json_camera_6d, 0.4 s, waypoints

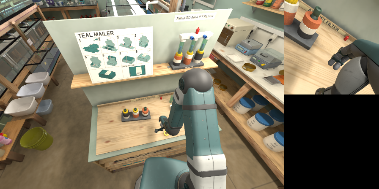R 146 238 870, -8 63 77, 3 -77 64, 55, tips 15 12 124, 21 81 125, 5 82 125. Base. Head 14 49. Camera 1808, 0 -65 -76
{"arm": {"position": [0.146, 0.238, 0.870], "rotation": [-0.996, -0.072, -0.046, 0.026, -0.771, 0.637], "gripper": 0.055, "thumb": [0.015, 0.012, 0.124], "index": [0.021, 0.081, 0.125], "middle": [0.005, 0.082, 0.125]}, "base": [0.000, 0.000, 0.000], "head": [0.236, 0.864]}

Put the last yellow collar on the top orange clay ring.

{"arm": {"position": [0.201, 0.293, 0.882], "rotation": [-0.998, -0.047, 0.036, 0.059, -0.756, 0.652], "gripper": 0.055, "thumb": [0.014, 0.012, 0.124], "index": [0.021, 0.082, 0.125], "middle": [0.005, 0.081, 0.125]}, "base": [0.000, 0.000, 0.000], "head": [0.236, 0.864]}
